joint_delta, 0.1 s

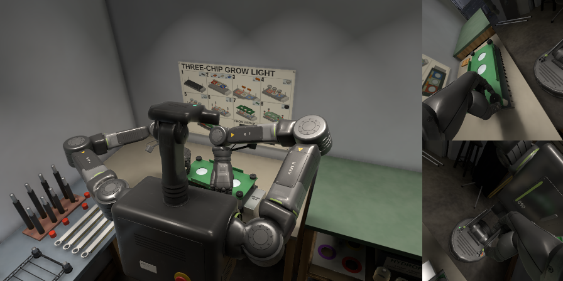R joints 125 15 -106 108 -33 90 64, 284 -40 173, 0 0 -100, -95 -32 0, 20, tips 14 22 124, 15 71 125, 7 43 74, -10 40 66, -21 39 60. L joints 104 66 -99 105 121 -62 -54, 449 235 99, 0 0 -100, -10 100 0, 11, tips 17 -29 124, 15 -64 125, 7 -45 63, -10 -43 57, -22 -42 52. Torso joints 190. Base. Camera -394 -325 896, 76 37 -54, 39 -92 -7

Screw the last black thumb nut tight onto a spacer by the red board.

R499500499500499499500499t500499500i500500500m500500499r500500500l500500500 L496472500460542446396489t503460481i508541478m500500499r500500500l500500499 B500500500
